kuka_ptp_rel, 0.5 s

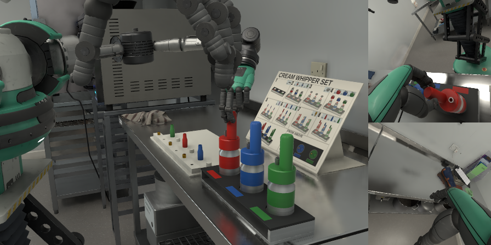R joints 121 96 -74 122 -91 100 -146, 339 -404 397, -1 0 -100, 98 -19 -1, 96, tips 15 -12 123, 21 106 124, 4 106 125, -13 107 122, -28 104 102. L joints 96 36 -94 54 130 -100 -103, 524 222 203, 0 -1 -100, 55 84 -1, 18, tips 16 -30 124, 24 -64 125, 5 -63 125, -10 -42 56, -22 -42 51. Torso joints 348. Base. Camera 351 -692 426, 5 97 -25, 100 -6 -3

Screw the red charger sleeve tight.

L: PTP_REL {A1 0.08, A2 -0.01, A3 0.07, A4 -0.03, A5 -0.01, A6 -0.13, A7 0.07}
L: GRIP(20.3)
L: SET_thumb({thumb_x -0.9, thumb_y 23.5, thumb_z 8.1})
L: SET_index({index_x 1.7, index_y -13.3, index_z 3.8})
L: SET_middle({middle_x -0.1, middle_y -12.4, middle_z 4.3})
L: SET_ring({ring_x -0.2, ring_y 0.8, ring_z -0.2})
